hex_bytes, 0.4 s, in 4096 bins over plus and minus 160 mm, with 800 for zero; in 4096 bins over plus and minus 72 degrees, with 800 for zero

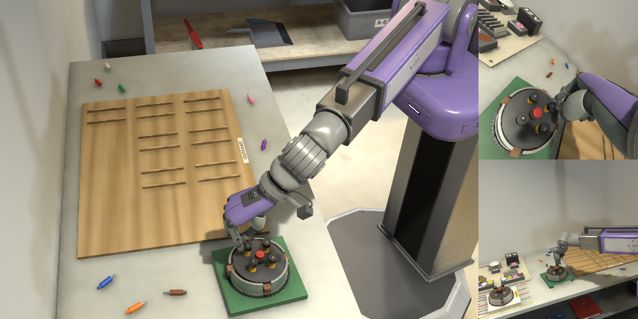R 10 902 756, -1 100 0, -98 0 -17, 0, tips 16 58 114, 24 55 121, 5 43 116, -8 29 66, -17 32 58. Base. Camera 1847, 0 67 74, 100 0 0

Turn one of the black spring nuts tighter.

7E88107A0800800800AE77E16978628168D182F8088D18347F48108447FB8068367FD803801
